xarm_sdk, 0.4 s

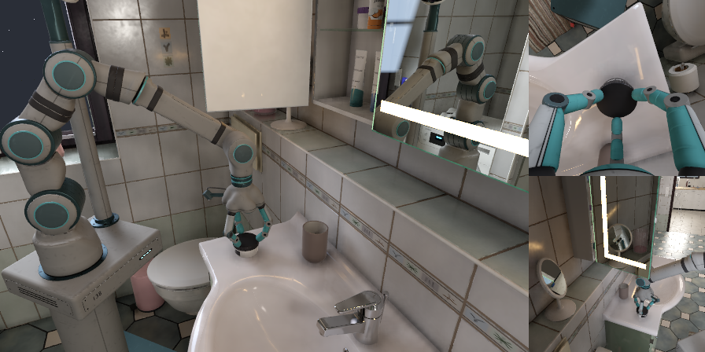R 427 269 914, 1 2 -100, 22 97 2, 60, tips 0 -37 177, 35 20 178, -36 21 178. Camera 816 -493 1500, -36 84 -41, 92 38 -2
arm.set_servo_cartesian([426.6, 269.1, 914.4, 178.9, 0.2, 167.1])
arm.set_gripper_position(275)
arm.move_thumb(0.0, -37.3, 177.0)
arm.move_index(34.6, 20.4, 177.7)
arm.move_middle(-35.9, 20.8, 177.8)

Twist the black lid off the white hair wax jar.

arm.set_servo_cartesian([423.9, 265.2, 897.2, 179.7, 0.1, 211.3])
arm.set_gripper_position(205)
arm.move_thumb(0.0, -19.0, 169.9)
arm.move_index(9.1, 5.6, 165.5)
arm.move_middle(-9.1, 5.2, 165.3)
